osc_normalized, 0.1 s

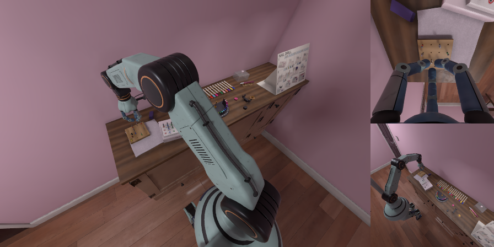R 570 174 119, 0 -1 -100, -87 49 0, 11, tips 0 -14 146, 12 7 146, -12 7 146. Base. Head -31 52. Camera 36 171 645, 53 -32 -78, -52 -85 0

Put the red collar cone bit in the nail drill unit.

[0.049, 0.058, -0.064, 0.001, 0.002, 0.039, 0.85, 0.000, 0.000, 0.000, 0.000, 0.000, 0.000, 0.000, 0.000, 0.000, 0.000, 0.000, 0.000, 0.000, 0.000]
